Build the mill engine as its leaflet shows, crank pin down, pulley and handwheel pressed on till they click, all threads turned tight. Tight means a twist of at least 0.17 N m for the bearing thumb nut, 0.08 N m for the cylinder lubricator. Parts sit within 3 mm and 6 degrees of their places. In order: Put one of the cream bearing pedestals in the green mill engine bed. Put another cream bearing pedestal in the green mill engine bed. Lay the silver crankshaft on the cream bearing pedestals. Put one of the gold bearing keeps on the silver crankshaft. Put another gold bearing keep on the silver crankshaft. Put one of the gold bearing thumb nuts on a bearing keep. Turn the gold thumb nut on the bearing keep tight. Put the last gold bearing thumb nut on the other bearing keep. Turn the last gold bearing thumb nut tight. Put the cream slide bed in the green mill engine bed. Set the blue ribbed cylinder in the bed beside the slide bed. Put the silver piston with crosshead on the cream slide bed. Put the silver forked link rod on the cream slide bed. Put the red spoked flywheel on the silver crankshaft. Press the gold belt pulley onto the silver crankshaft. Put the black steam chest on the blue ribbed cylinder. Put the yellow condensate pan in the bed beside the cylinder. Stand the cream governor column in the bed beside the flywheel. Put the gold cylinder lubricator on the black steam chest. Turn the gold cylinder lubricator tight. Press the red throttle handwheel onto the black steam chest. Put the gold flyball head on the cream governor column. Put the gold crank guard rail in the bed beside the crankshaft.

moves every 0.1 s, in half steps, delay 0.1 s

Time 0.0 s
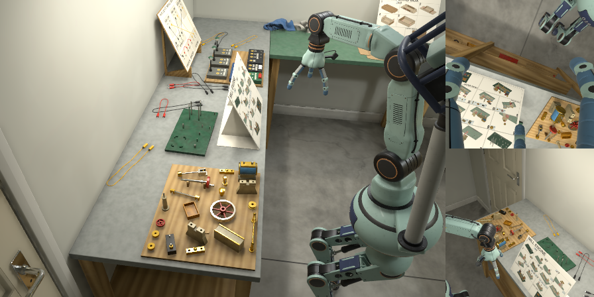C540 R594672561500600500473500404142t500418647i571541647m429541647e644609490

hold
R500496500
R500484500e500486500
R500470500e500468500
R498458501e503458501
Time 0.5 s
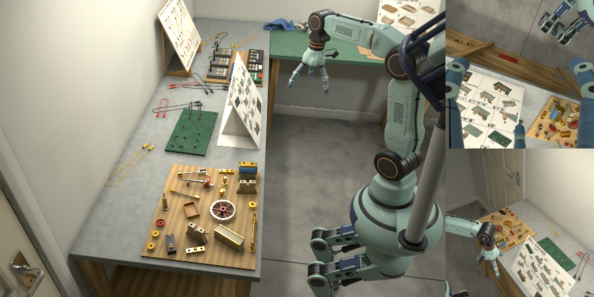C540 R594669561500600500473500404142t500418647i571541647m429541647e644608490

R498448501e501456502
R500446500e501456502
R500452500e502456499
R498460501e502456499
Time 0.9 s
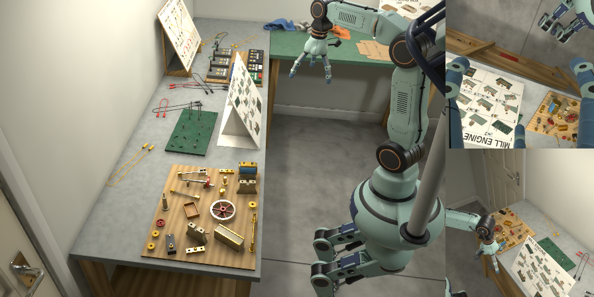C540 R594658561500600500473500404142t500418647i571541647m429541647e644599490

R498460501501500502500e502454499
R498458501e502452499
R500460500e501452502
R500460500e501450502
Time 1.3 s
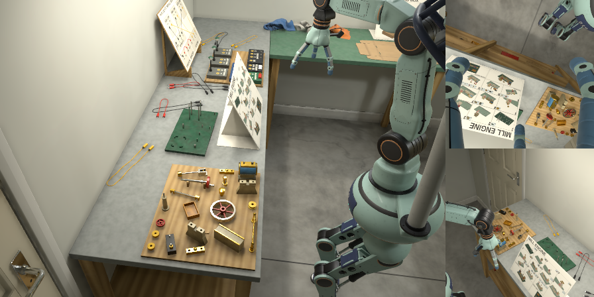C540 R594649561499600500473500404142t500418647i571541647m429541647e645589490

R500466500e501452502
R500478500499500498500e502454503
R502494499
R502502499
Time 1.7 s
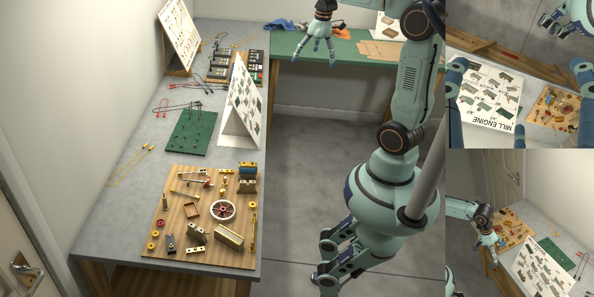C540 R594642561500600500473500404142t500418647i571541647m429541647e645578491

hold
hold
R500496500500500500500
hold
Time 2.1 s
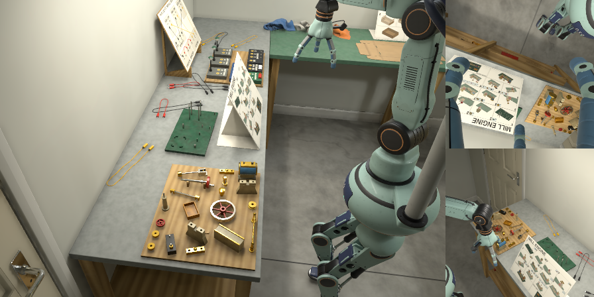C540 R595643561500600500473500404142t500418647i571541647m429541647e645578491

B506497502
B517493507
B530487513
B541483517
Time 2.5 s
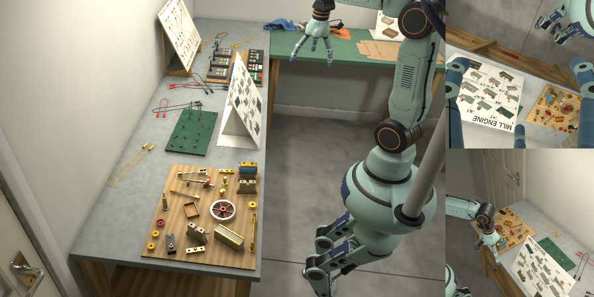C540 R591642562500600500474500403142t500418647i571541647m429541647e643578493

B549479520
B554477522
B556476523
B555477523
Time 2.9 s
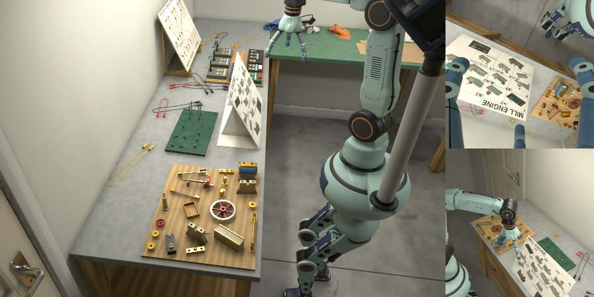C540 R562643575500600500482500402142t500418647i571541647m429541647e619578509

B551479521
B544482518
B533486514
B521491509
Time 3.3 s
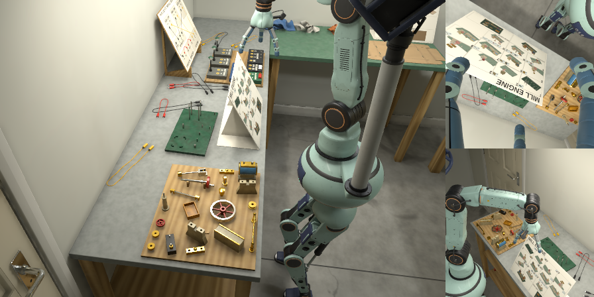C540 R541643582501600499487500401142t500418647i571541647m429541647e603578518

B509496505
hold
hold
hold
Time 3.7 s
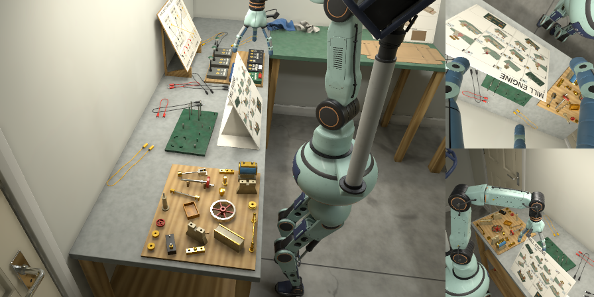C540 R537643583501600500488500401142t500418647i571541647m429541647e598578521

hold
hold
hold
hold
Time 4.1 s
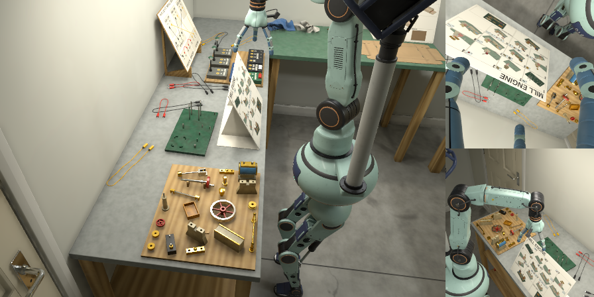C540 R537643583501600500488500401142t500418647i571541647m429541647e598578521

E501500
E510497
E522493
E528491
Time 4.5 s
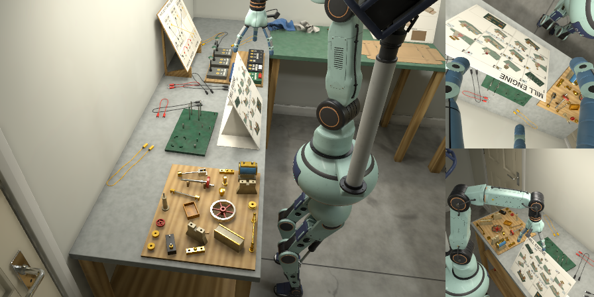C540 R537643583500600500488500401142t500418647i571541647m429541647e598578521

hold
hold
hold
hold
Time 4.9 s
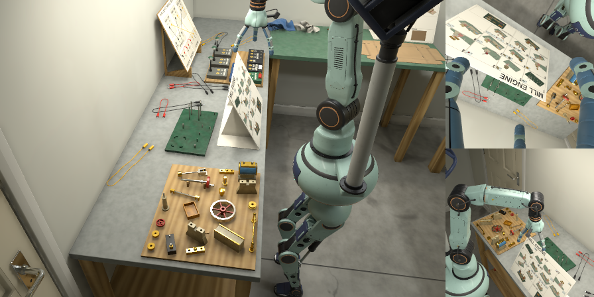C540 R537643583500600500488500401142t500418647i571541647m429541647e598578521

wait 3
Rt500500498i498499499m502499499
Rt500502500i487493504m513493504
Rt500504501i481489506m519489506
Rt500507501i481489504m519489504
Rt500505501i481489503m519489503
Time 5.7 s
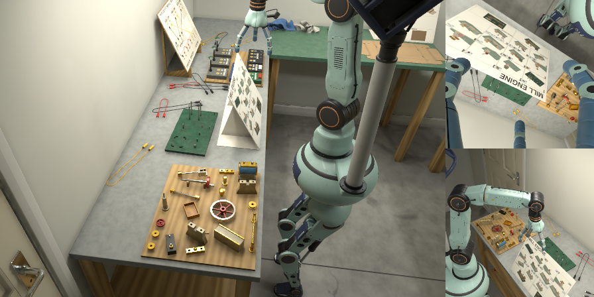C540 R537643583500600500488500401130t500420646i560535650m440535650e598578521

Rt500505501i481489501m519489501
Rt500506500i481489499m519489499
Rt500506500i485491498m515491498
Rt500508499i489494497m511494497
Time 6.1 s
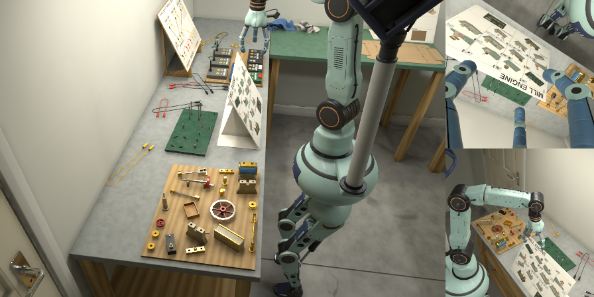C540 R537643583500600500488500401083t500430648i533519652m467519652e598578521

Rt500511499i492495497m508495497
Rt500509499i494496496m506496496
Ri495497497m505497497
R499502498
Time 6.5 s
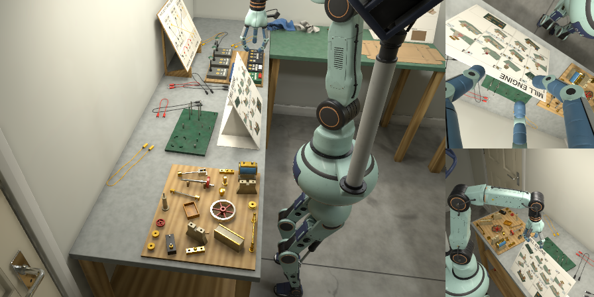C540 R537643583500600500488500401059t500441647i523513648m477513648e598578521

R496508485500498500500
R489514466500496500500
R482522447500494500500
R478528433500492500500
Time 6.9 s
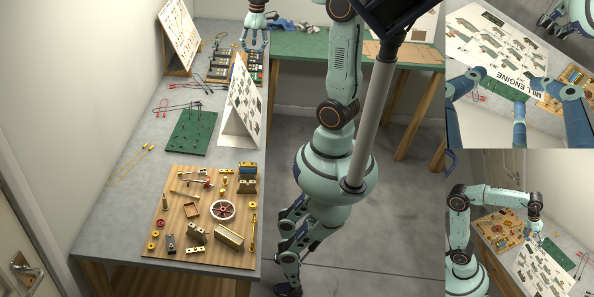C540 R536644579501600500489500401056t500442646i521512647m479512647e599577520

R474534418500488500500
R471540406498486501500
R470542400499484502500
R466544395499480502500
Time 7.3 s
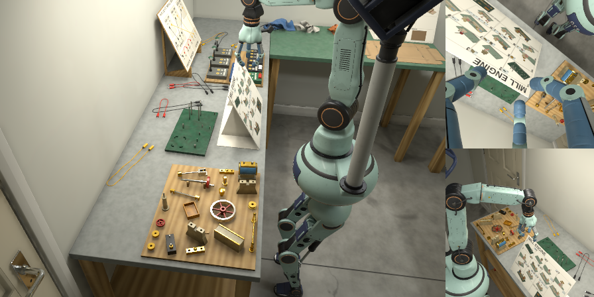C540 R530653559501600500499500400056t500442646i521512647m479512647e604577515

R466544393498480501500
R466546393498478501500
R466546393498476501500
R468546393498476501500
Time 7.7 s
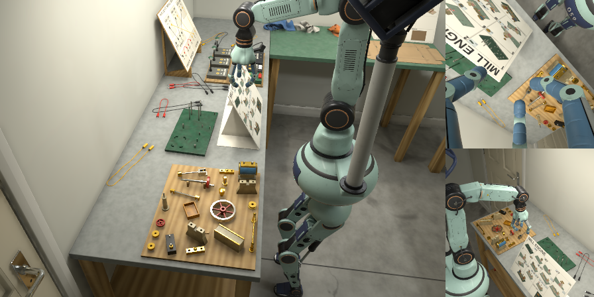C540 R524662538501600501513501401056t500442646i521512647m479512647e604577515

R468546393496476501500
R465546391496474501500
R466546393498474501500
R466546393499474502500
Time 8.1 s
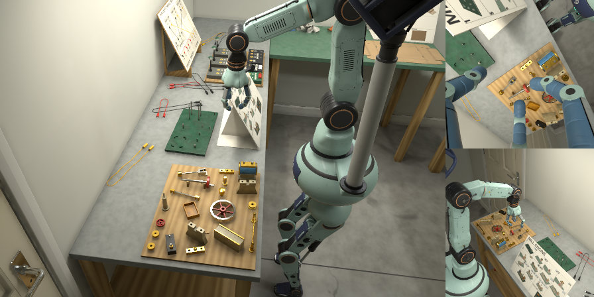C540 R516673512501600501534500406056t500442646i521512647m479512647e594578514

R465548391497474503500
R465548391496474501500
R466546393498474501500
R463548392498474501500
